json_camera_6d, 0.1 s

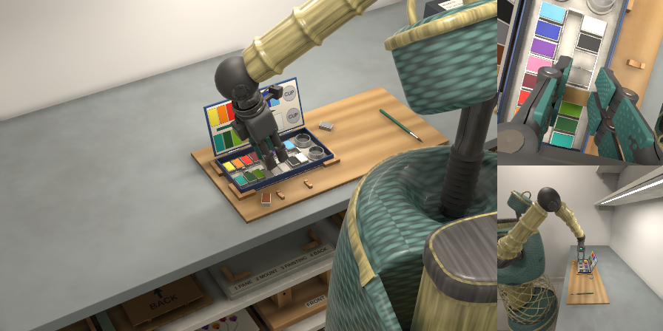R 48 -27 1588, 30 61 74, 49 56 -67, 29. Camera 1827, -1 -77 -64
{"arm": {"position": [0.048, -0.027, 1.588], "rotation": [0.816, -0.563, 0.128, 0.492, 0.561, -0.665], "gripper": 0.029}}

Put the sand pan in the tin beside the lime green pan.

{"arm": {"position": [0.049, -0.017, 1.595], "rotation": [0.816, -0.564, 0.127, 0.491, 0.561, -0.666], "gripper": 0.020}}
